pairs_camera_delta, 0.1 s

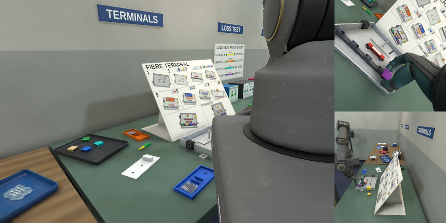R 260 81 654, 0 97 25, -69 -18 70, 34, tips 13 16 104, 20 63 105, 6 62 105. Base. Camera 292, -5 -96 -27

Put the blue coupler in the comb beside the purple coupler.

position x=-3 y=-24 z=-7 grip=+2 thumb thumb_x=-1 thumb_y=-2 thumb_z=+0 index index_x=+0 index_y=+2 index_z=+0 middle middle_x=+0 middle_y=+2 middle_z=+0 | base forward=+0 left=+0 turn_left=+0.0
